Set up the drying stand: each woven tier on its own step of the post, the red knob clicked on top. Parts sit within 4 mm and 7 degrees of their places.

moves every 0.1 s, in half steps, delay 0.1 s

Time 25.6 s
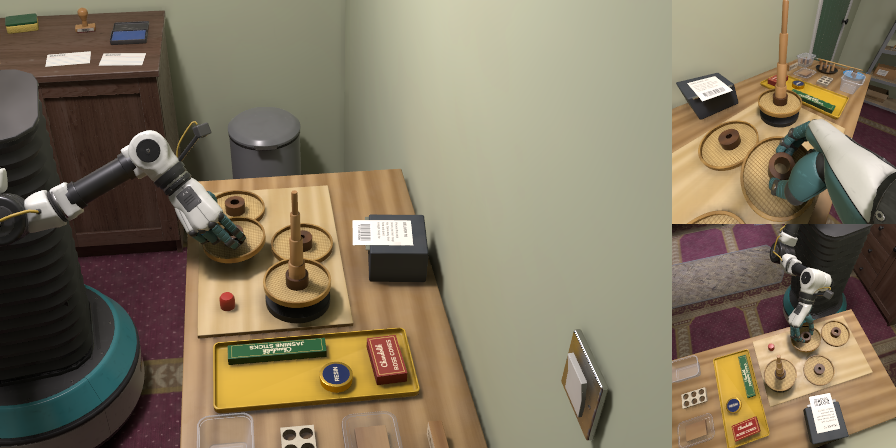C538 R449753569547585522543500410035t515519624i524567625m507570625r490540562l479539556e342745566

R509404492500506500500t502516497i499491498m500492498r500500497l500500498
R516402485500508500500r500500497l500501498
R522404479498510501500l500501498
R524408475498510501500
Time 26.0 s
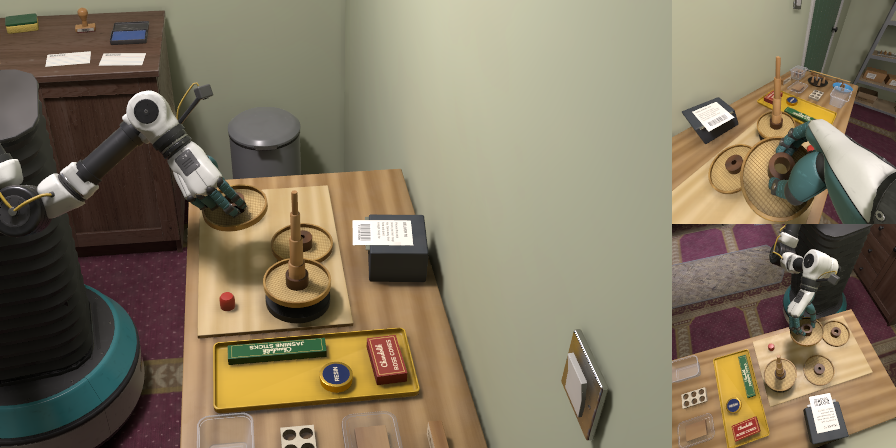C538 R453729566549585519537500407034t515519624i524567625m507570625r490540558l479540553e356736565

R529408472500510500500r500501498l500501498
R532408468500510500500t502518496i498491497m499491497
R535412466500510500500t502520496i498489498
R539418461500510500500t502522495i498489497m499490496r499502499
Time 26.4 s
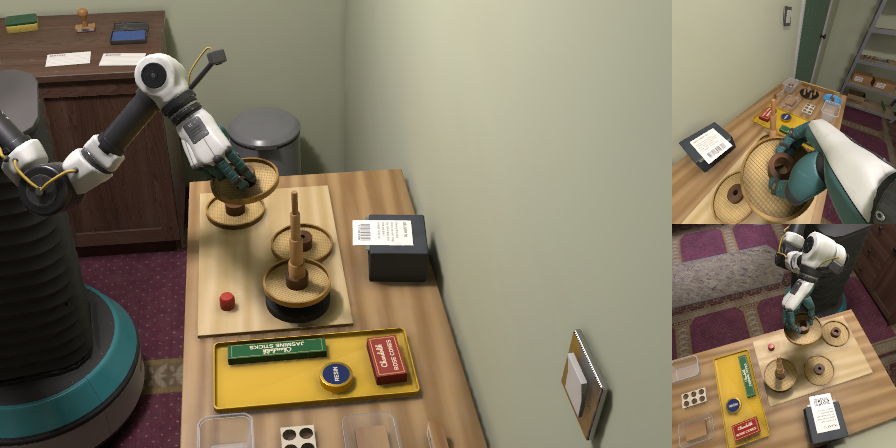C538 R460709559549586516530501405034t515519624i524567625m506569625r491541557l478541551e371725570

R546428454499510498500
R554442447499508498500
R556464443499506498500r500501500
R556486443499504498500
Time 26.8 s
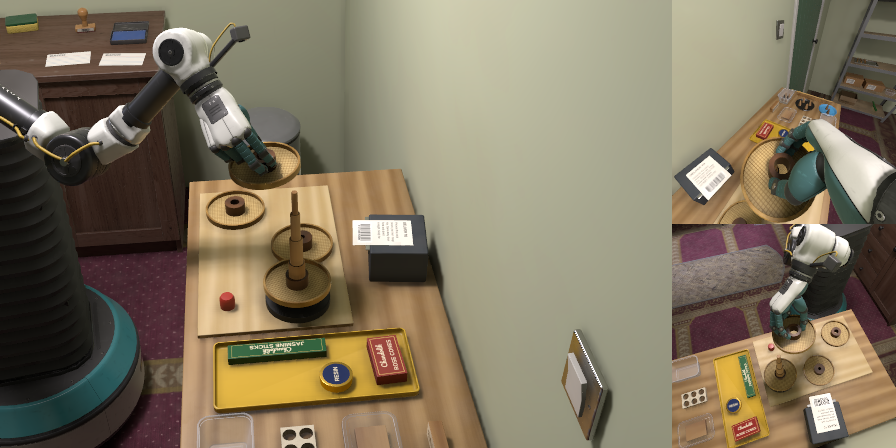C538 R472696547550586513524501403033t515519624i524566625m506569625r490542556l478541551e383710575

R547504451
R537510462
R524512475
R513510487
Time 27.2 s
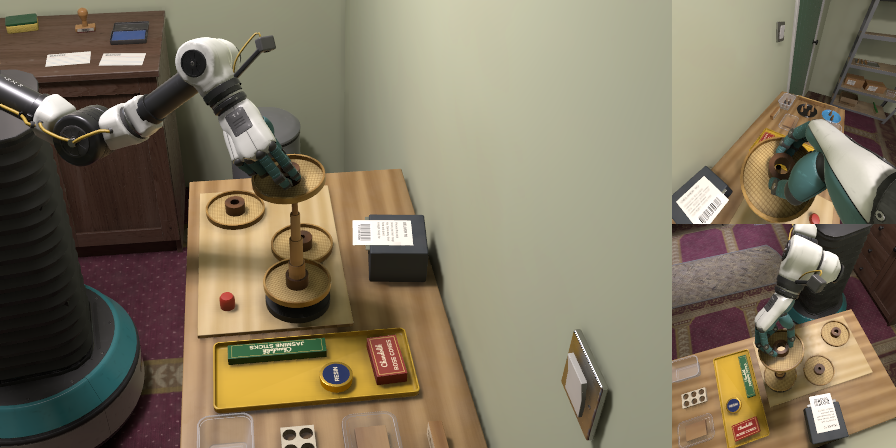C538 R481698538550586513524501403033t515519624i524566625m506569625r490543556l478541551e387703576

R504506495
hold
hold
hold
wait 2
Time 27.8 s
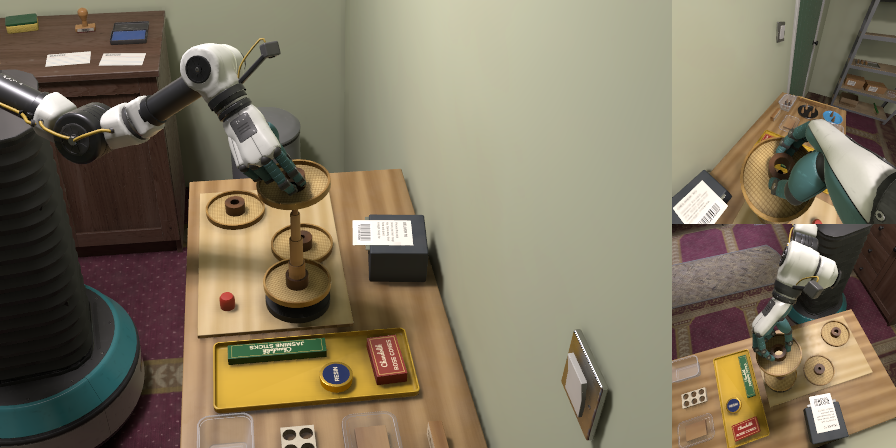C538 R482698537551585512523500403033t515519624i524566625m506569625r490543556l478541551e387703576

R496498500
hold
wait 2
R501500502497500509500
R504502502494500516500t501523495
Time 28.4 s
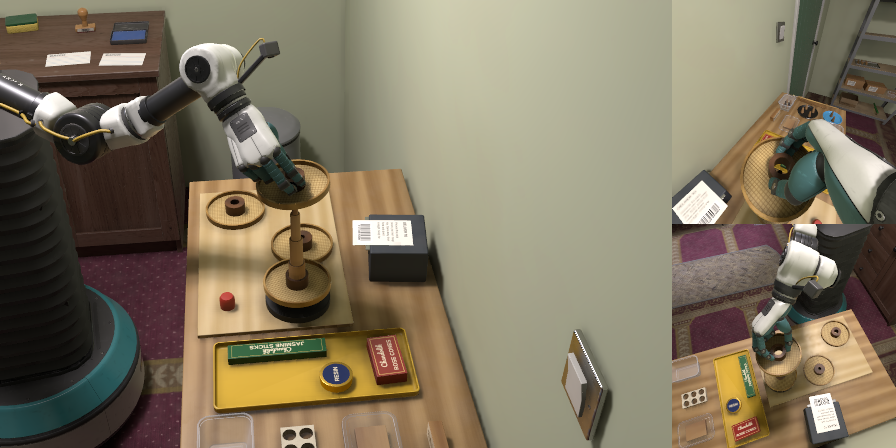C538 R481698537548587512523500403033t515519624i524566625m506569625r490543556l478541551e388701577

R502508503496500512500
R497520502
R496536500
R498550501
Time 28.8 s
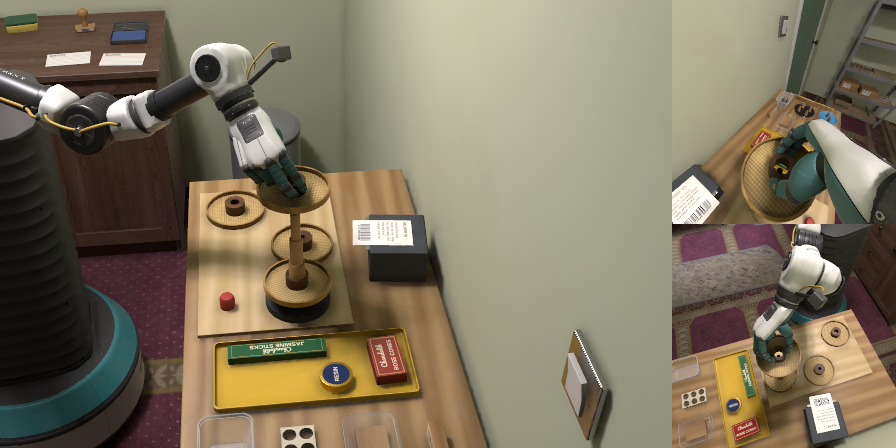C538 R482703537543590510523500403033t515519624i524566625m506569625r490543556l478541551e388701579

R498564501
R497572502
R497570502
R497558502
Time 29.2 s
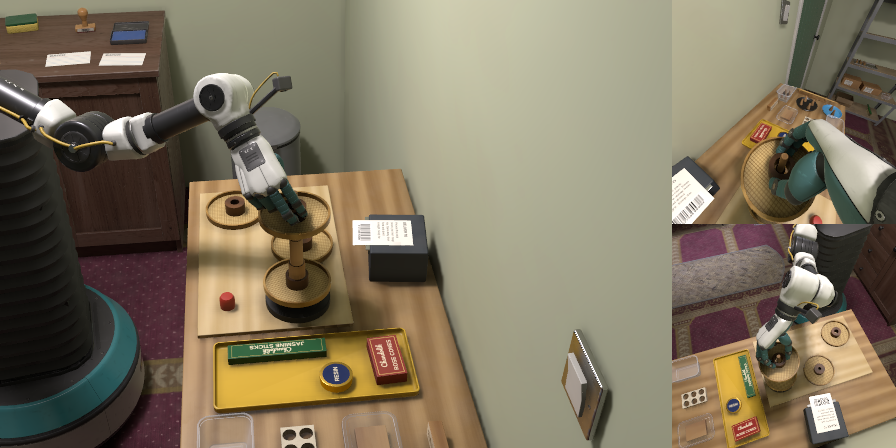C538 R482716537543590510523500403033t515519624i524566625m506569625r490543556l478541551e385708578

R497540502
R497528502
R498520501
R498518501
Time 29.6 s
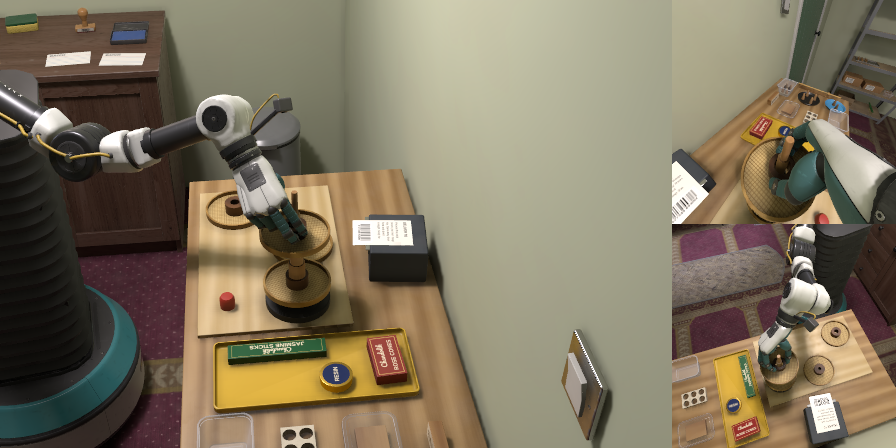C538 R482725537544589510523500403033t515519624i524566625m506569625r490543556l478541551e382713577

R497522502
R497530502
R498534501
R497538502
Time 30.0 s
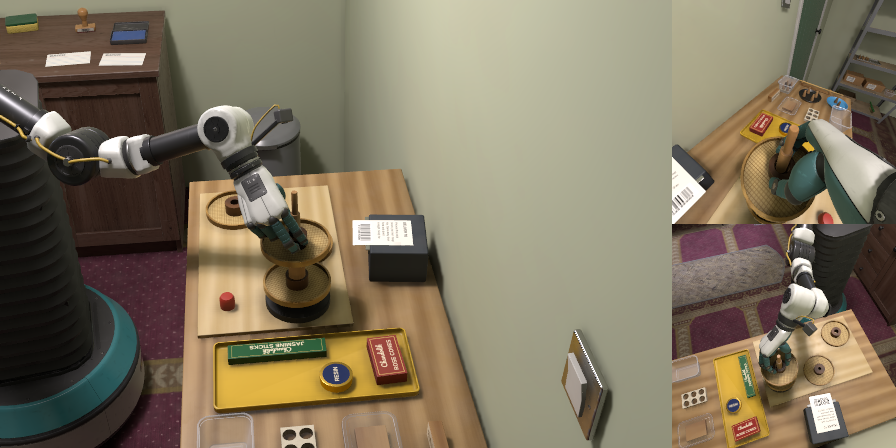C538 R482731537544589510523500403033t515520624i524567625m506569625r490543556l478541551e381716577

R497536502
R497530502
R497522499
R497516499
